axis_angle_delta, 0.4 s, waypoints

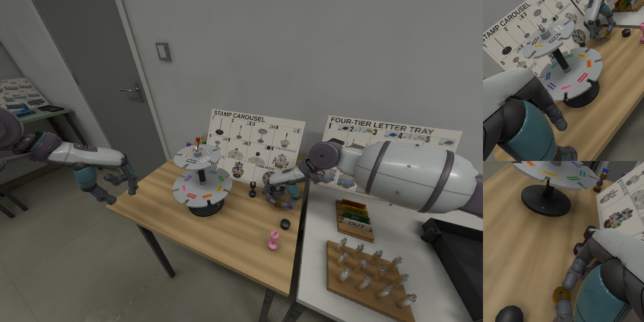R 678 61 18, -22 -4 -97, 19 98 -8, 8, tips 24 37 133, 26 75 136, 9 55 79. L 419 462 169, -3 -6 -100, -91 41 0, 14, tips 22 -34 153, 23 -82 155, 9 -54 93. Base. Head 22 35. Camera 257 33 498, 76 31 -57, 38 -92 0

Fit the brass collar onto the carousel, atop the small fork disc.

right position: 0.5 8.1 13.8; rotation: -0.05 0.14 0.99 2.9; gripper: 0.0; thumb: 0.1 0.8 -0.3; index: 0.1 -0.8 -0.4; middle: 0.0 0.0 0.0
left position: 0.0 0.0 0.0; gripper: 1.4; thumb: 0.0 0.0 0.0; index: 0.0 0.0 0.0; middle: 0.0 0.0 0.0
base: 0.0 0.0 0.0
